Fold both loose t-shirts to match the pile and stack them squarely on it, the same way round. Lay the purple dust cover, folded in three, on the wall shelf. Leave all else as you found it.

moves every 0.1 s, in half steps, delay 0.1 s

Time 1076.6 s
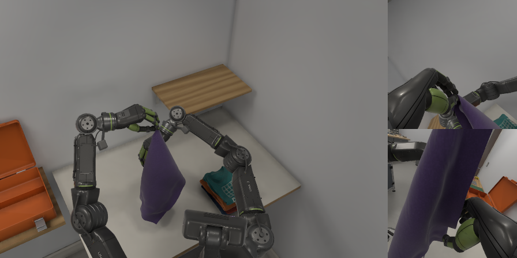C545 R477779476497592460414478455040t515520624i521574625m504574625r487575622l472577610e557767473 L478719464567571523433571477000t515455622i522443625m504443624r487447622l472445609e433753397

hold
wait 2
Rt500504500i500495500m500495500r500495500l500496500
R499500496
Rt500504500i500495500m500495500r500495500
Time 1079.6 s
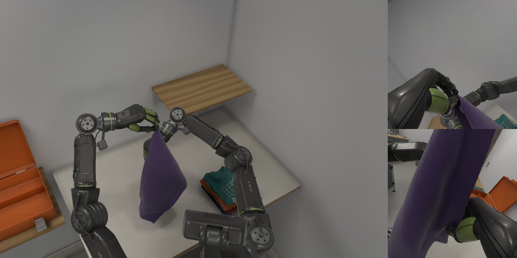C545 R477779475497592460414478455000t515539625i521550626m504548626r487547622l472549610e558767473 L478719464567571523433571477000t515455622i522443625m504443624r487447622l472445609e433753397

R497500495
R497500495
R497500495
R497500495
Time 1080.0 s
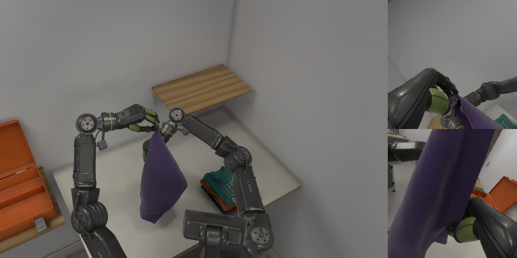C545 R476780474497592460414478455000t515539625i521550626m504548626r487547622l472549610e558767473 L478719464567571523433571477000t515455622i522443625m504443624r487447622l472445609e433753397

hold
R497500493
R497500493
R497500495
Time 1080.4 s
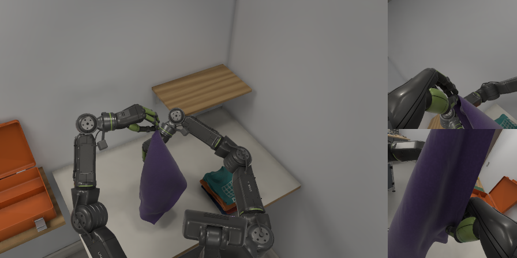C545 R476780474497592460414478455000t515539625i521550626m504548626r487547622l472549610e558767473 L478719464567571523433571477000t515455622i522443625m504443624r487447622l472445609e433753397

R497500495
R497500495
hold
hold
